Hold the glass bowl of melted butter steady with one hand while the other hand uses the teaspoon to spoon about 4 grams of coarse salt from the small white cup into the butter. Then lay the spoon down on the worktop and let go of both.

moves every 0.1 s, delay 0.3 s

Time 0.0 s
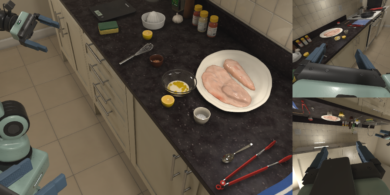C544 R449635332554524581416521550094e345618300 L420646473594525476468539413094e348618415

hold
R500497500 L500498500
R500491500e501490503 L500492500e499493500
R501482500e502481504 L501482500e500485500
R501472500e502472505 L501472500e500478499
R503466499e502469505 L503467499e502474499
R502465499500500499500e502469504 L502466499500500499500e503473498
R501466500e501469503 L501467499e505473498
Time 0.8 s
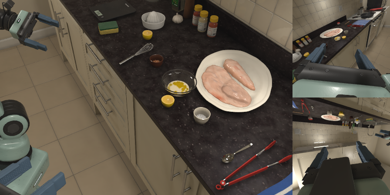C544 R449632332553524581416521549094e345616300 L419644473594525476468538413094e348617415

R500469500e501470502 L501470500e506473499
R501472500e501470502 L501473500e507474499
R501474500e501471503 L501474500e508475499
R500478500e501473503 L500477500e510477499
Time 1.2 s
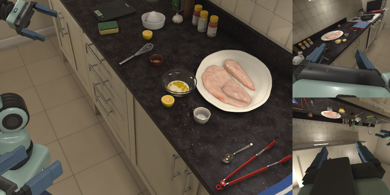C544 R450622331554524581416521550094e346606302 L420633473594524476468539413094e349609414

R498485500500500501500e500478504 L498483500500500501500e510481499
R498493500 L498491501
hold
hold
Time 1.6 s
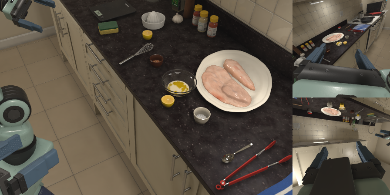C544 R450613332554524581416522550094e346597303 L420624473594524476468539413094e351601414

hold
hold
hold
R506502500499499499500 L513498501499500500500
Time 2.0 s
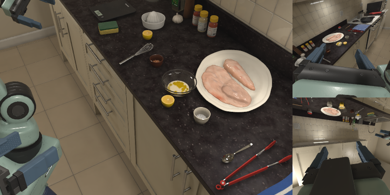C544 R450612331553524581416520550094e346594303 L420622473594525477468538413094e353598414

R508505501498499496496 L524498505498501500496
R512509502497498492500 L542498509497501500500
R517513502496497489495 L557499511496501500500
R522517502495496487500 L568502510496501501500
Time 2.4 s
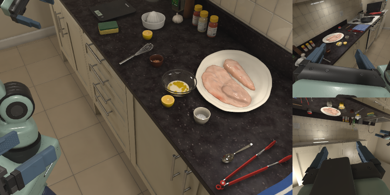C544 R450611332553524581416521549094e346594303 L420622473594525477468538413094e353598414

R524518502494495486500 L573504508496500501496
R525519502494495485500 L574506505496500502500
R524518502494495484496 L573508503496499502500
R524519502494496484500 L573510500497499503500
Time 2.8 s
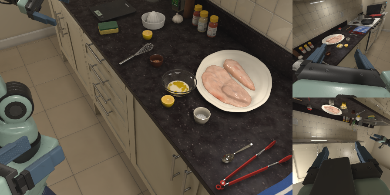C544 R454615332553522582417531546088e350593301 L435622476594524474467535412090e359595420

R524518502494496485500 L574511498497499503496
R524519502494496485500 L573512495498499503500
R524518502494496485496 L573513493498498503500
R524519503494495485500 L572514490498497503500
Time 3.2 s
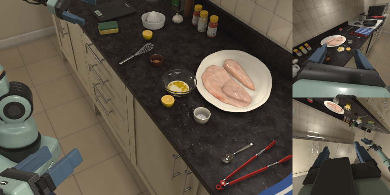C544 R462621333552519583421548539084e360591299 L458624477593526473466531411086e370591429

R524518502494496485500 L571516488499497503496
R524519502494496485500 L571516485499497503500
R524519502494496485496 L570517483500497503500
R524519502493495485500 L569517480500496503500
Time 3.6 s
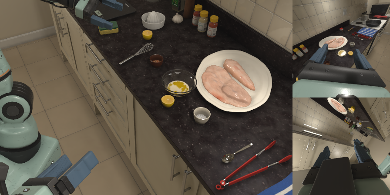C544 R469627333551516584428562532080e371590298 L481628475592528474466527410082e382589435

R524519502494495485500 L568517477500495502496
R524519502494495484500 L568518475500495502500
R523519502494496485496 L567518473500495502500
R523519502494496485500 L566518471501494502500
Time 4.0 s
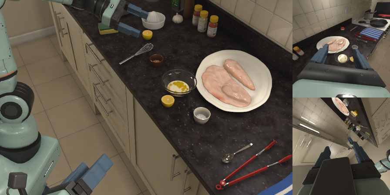C544 R477633334550514586438575524076e382591298 L503633470592531476468525409078e395589439

R523519503494496485500 L564518469501493502496
R524519503494496485500 L562518467501493502500
R524519502494496485496 L561518464501493501500
R524519502494495485500 L560518462500492501500
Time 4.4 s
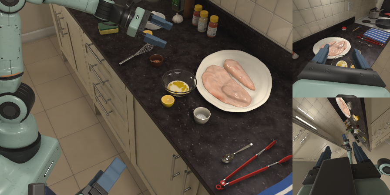C544 R484639335547512587451586515072e394593298 L524639462592534481472524407074e409590441

R524519502494495485500 L559518461500491501496
R523519503494495485500 L556519459499490501500
R523518502494496485496 L553519457499490501500
R522518502494496485500 L550521455499489502500e550514449
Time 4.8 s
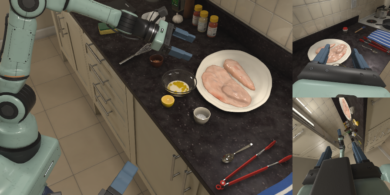C544 R492645335545510589465593507068e405597298 L543645451593535488478525406070e423593440

R523519502494496485500 L548521452498488502496e550517429
R523519502494496485500 L546520449498487501500e548522412
R524519502494496485496 L543518447497486501500e542530405
R523519502494496485500 L538519445496484501500
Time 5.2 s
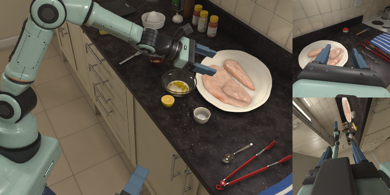C544 R499651336542509590480598499064e415602298 L560651438593537497488523403066e438598432

R523519502494496485500 L534522443494482502496
R519516502495496488500 L527527443493480503500
R515512501496497490500 L521531444491479504500e520548441
R509508501 L513535449490479505500e517543459
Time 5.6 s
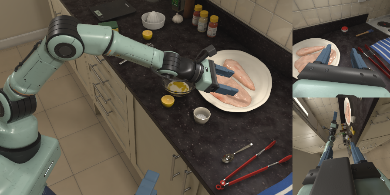C544 R506657337539509592497600492060e424609298 L574659422591540509502519402062e453606405

L505536455490479506496e516538476
L498537462490479507500e515533487
L492537466489479509500e515530494
L488534471489481509500e514526499
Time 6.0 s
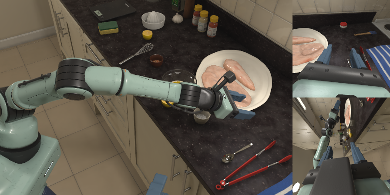C544 R512661337536509593509599487060e430614298 L582668404586546525522511403058e460620384

L487530476490484509496e513522502
L488524482492488507500e510517503
L490518487494491506500e507513502
L493510493e505508502
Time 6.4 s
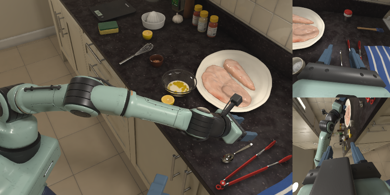C544 R512661337536509593510599486060e430615298 L580679392574556537543503410054e464630381

Le503504501
hold
hold
hold
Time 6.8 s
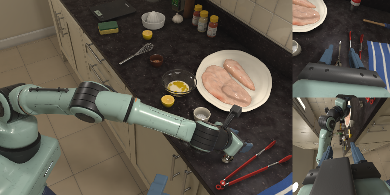C544 R512661337536509593510599486060e430615298 L577686388565564541553500415050e467635381

L501505500500500500483
L502511501500499500474
L504521502e506512503
L504528503e508516504
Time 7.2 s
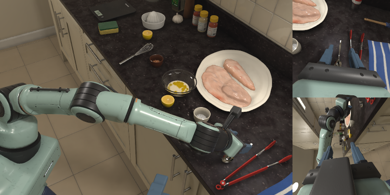C544 R512661337536509593510599486060e430615298 L576686387565564541553500415050e467635382

L504530503e508516506
R500500500 L503528502e507514505
L501520501e505510504
L501513500500500499497e503506502
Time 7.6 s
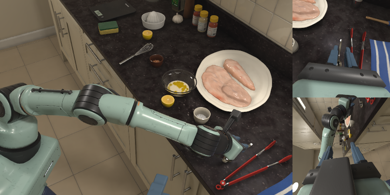C544 R512661337536509593510599486060e430615298 L577691388564564541554500416024e469638382

L500508500e502503500
L500505500e501502500
Le501501500
hold
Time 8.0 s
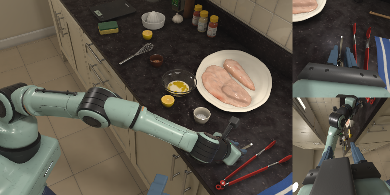C544 R512661337536509593510599486060e430615298 L578699388564564541554500416021e470642383

hold
hold
hold
hold
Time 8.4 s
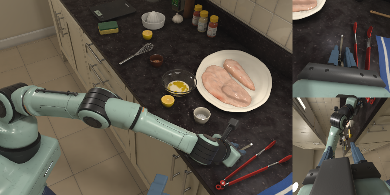C544 R512661337536509593510599486060e430615298 L578700388565564541554500416021e470643383

L500500500500500500479
hold
hold
hold
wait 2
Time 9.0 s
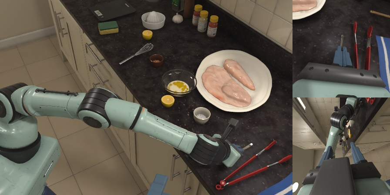C544 R512661337536509593510599486060e430615298 L578700388565564541554500416004e470643383

L499495500
L499490500500501500500
L497481501500504500500
L495476502500507499500
L492476505499512498500
L488480507499516497500
L485484510499519497500
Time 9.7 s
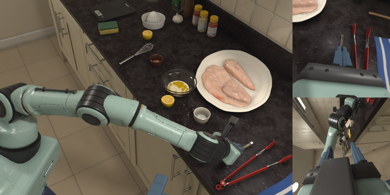C544 R512661337536509593510599486060e430615298 L578697388565564540553500415004e470641384

L482487510498522497500
L481489510498523497500
R501500501500500500496 L480490510498524497500
R503502508 L479491510498523497500
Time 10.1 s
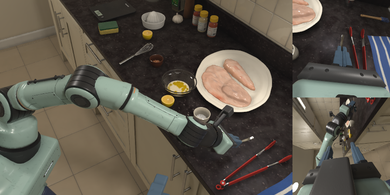C544 R512661337536509593510599486060e430615298 L574690391573562528537498407004e464626387

R507504517500500500493 L479491510498523497500e482483491
R513508532 L479491510498523497500e486487494
R519511545500500500495 L480490511498524496500e490488503
R523514556 L480490511498524496500
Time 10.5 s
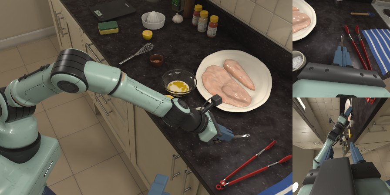C544 R512662338536509593510599486051e430615298 L568687394580559507513495401004e457615389

R525515560500500500496 L480490511498524495500
R525516561e523517530 L479491510498523495500
R525516561500500500495e523519532 L479492510498523495500
R525516562e523521534 L479492510498523495500
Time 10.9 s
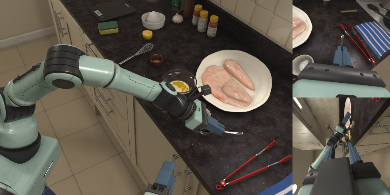C544 R518665352536509593510599487042e434617303 L562684397581556485487493401004e453611388

R526515562500500500497e522523533 L478493510498524494500
R525515561e521526534 L478493509498524494500
R524515558 L478494510498523494500
R520513549 L478494510498523494500
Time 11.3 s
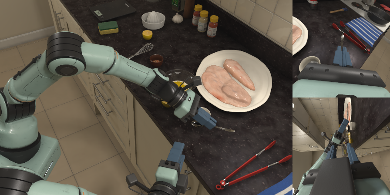C544 R526670371536509593510599487034e442623312 L555681401578551464463493408004e453608396

R515510537 L477494511498523494500
R509505523 L477494510497523494500
L477494510497523494500e511512522
L477494510497523494500e512513520
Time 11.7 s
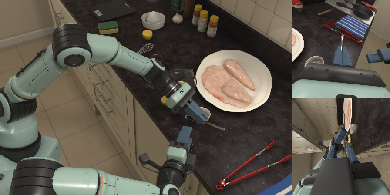C544 R534675389535509593510599487034e448632323 L548679404570545445440494420004e455608405

L477495511498522494500e512514518
R500500500 L480495509498519495500
L484497508499514496500
L490498504499509498500
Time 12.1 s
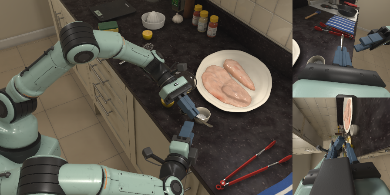C544 R535676393536509593510599487034e450635326 L541678407556539427422497438004e458611413

hold
hold
hold
hold
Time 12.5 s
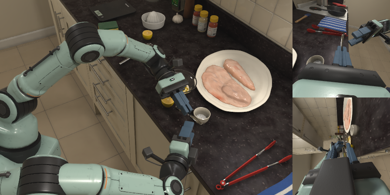C544 R536676393536509593510599487034e450635326 L536676409546536419413499450004e461614417

R501500503500500499496
R503500507501500499493
R505501514501500498500
R507501519502500498497
R508501523502500498500
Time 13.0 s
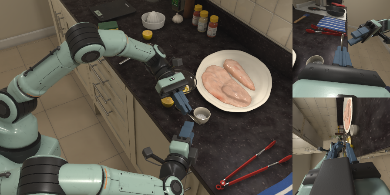C544 R536676393536509593510599487027e450635326 L536676409546536419413499451004e461614417

R508502524502500498500
R507501521
R505501516501500498500
hold
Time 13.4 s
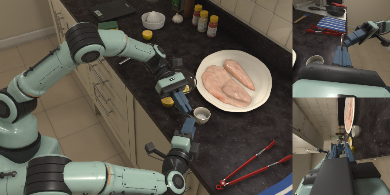C544 R538676399536506593512599489024e451638329 L536676409546536419413499451004e461614417

R502500504
hold
hold
hold
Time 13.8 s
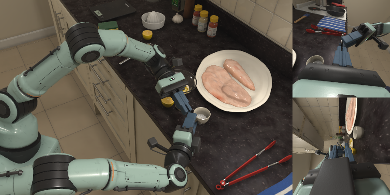C544 R539676404536505593514598490024e452642332 L536676409546536419413499451004e461614417

R500500500500500500476
hold
hold
L500500500500500499500
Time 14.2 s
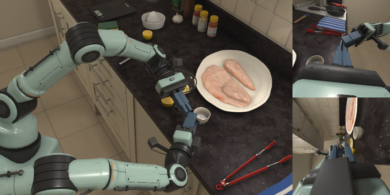C544 R540676404536505593514598490023e452643332 L536676409546536419413499451004e461614417

hold
hold
hold
L500500500500500500518
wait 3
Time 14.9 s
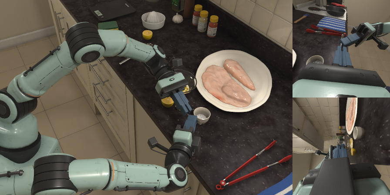C544 R540676404536504593515598490002e452643332 L536676409546536419413500451004e461614417

L500499501500500500504
L498496504
L495491509500500500504
L490484518
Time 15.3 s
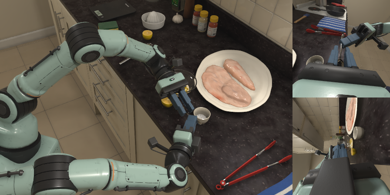C544 R540676404536505593515598490001e452643332 L536676409546536419413500451022e461614417

L487479525500499500500
L488479531500495502500
L491484534501491505503
L496491535501485507500e487488505
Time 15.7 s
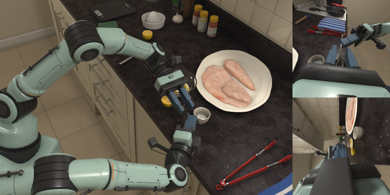C544 R540676404536505593514598490001e452643332 L535674411546536419413500451030e460613419

L500497536502482509500e489489501
L503501537502479510500e490490499
L504502537502478511500e491491499
L504502538501478511500e491492498
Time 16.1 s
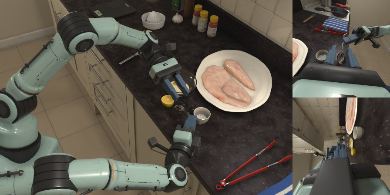C544 R540676404536505593515598490001e452643332 L532669422551538423417497444033e455609422

L503503538501478511503e493493498
L503504540502478510500e495495497
L503504542502478510500
L503506543502478511500
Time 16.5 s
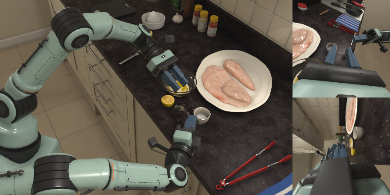C544 R540676404536505593515598490001e452643332 L533669433562546437433490427033e452606422

L502507544502478511500
L501508546502478511500
L501508548503477511503e508507496
L501509548502477511500e511510496
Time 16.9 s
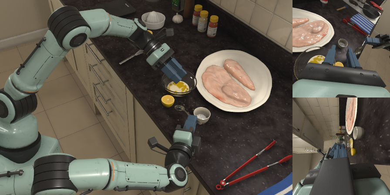C544 R540676404536505593515598490001e452643332 L534670446570555453454484413036e451605421

L501509548502478510500e513512496
L500509548502478510500
L500508546502479510500
L499507540502482509500
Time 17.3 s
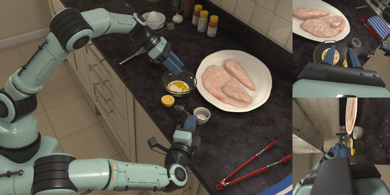C544 R540676404536505593514598490001e452643332 L534673461571564472478482404039e453606421

L500505530502486506500
L499503518501492504500
hold
hold
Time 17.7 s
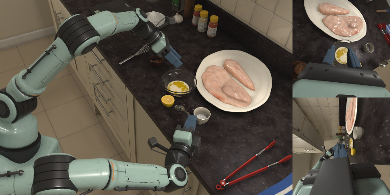C544 R540676404536505593515598490001e452643332 L535675475568572489502483401039e457610421

hold
hold
R500499500499503500500 L501506500500500500496
R501499499497506501500 L502513500500500500493
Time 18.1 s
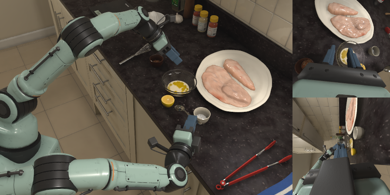C544 R540676404536505593515598490001e452643332 L534676480566575495510484402039e459612421

R502497499494511501500 L504523500
R502497498491516501500 L504529501e511514501
R502497498489519501500e482459504 L504531500
R502497499488521501500 L502528501
R502497500488522501500 L501521500
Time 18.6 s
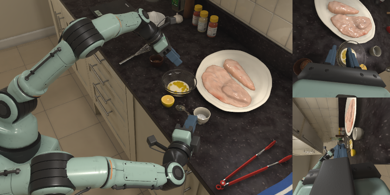C544 R540676404540507591513598487001e451639332 L535679480566575495510484402032e460613421

R502497501488522501500 L500515501500499500497
R502497502488522502500
R502498503487522502500 L500504500
R502498505487522502500
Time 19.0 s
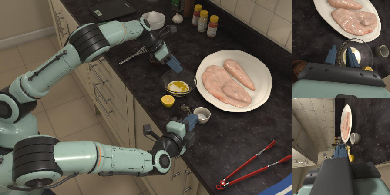C544 R541675403559517579508596473001e446627334 L536688480566575495510484402032e463618422

R502498506487522502500
R503498507488522502500e465493574
R504498507488523502500e459506586
R505495509488523500500e458519589
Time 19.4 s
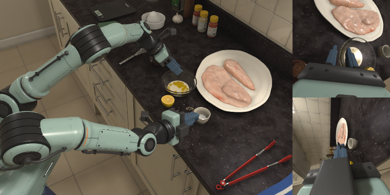C544 R542674404575528560498591459001e439618343 L536690480566575495511484402029e463618422

R506491511488523499500
R506490513489522499500
R506491514489521499500
R504494511492516499500
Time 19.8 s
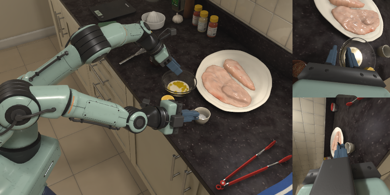C544 R543675406585538536484585449001e428618367 L536690480566575495511484402029e463618422

Re498515512
hold
Re504497495
hold
